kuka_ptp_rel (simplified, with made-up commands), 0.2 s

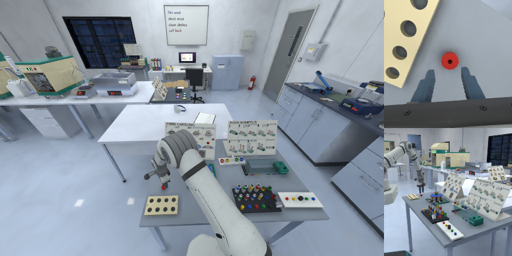R joints -55 57 91 0 33 -86, 395 477 54, 0 -1 -100, 62 78 -1, 41. Torso joints 592. Base. Camera 7 175 857, 77 22 -60, 28 -96 0

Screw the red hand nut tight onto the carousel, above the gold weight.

PTP_REL {A1 -0.69, A2 1.33, A3 -0.93, A4 0.43, A5 -0.58, A6 -1.14}
